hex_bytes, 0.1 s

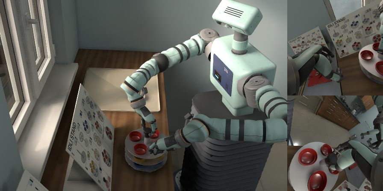R 62 895 1004, 0 100 1, 68 1 -73, 29, tips 13 19 104, 18 60 105, 3 61 105. L 102 838 825, -11 94 33, 96 2 27, 26, tips 13 -13 91, 13 -66 92, 6 -37 63. Base. Camera 1070, 3 58 81, 100 -5 0

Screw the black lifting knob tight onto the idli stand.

8047F48017F27F1AB9D5B7F681D7F78067F77EF7FF7DF7F9800800800800800800ACD800800800800800800800800800800800800
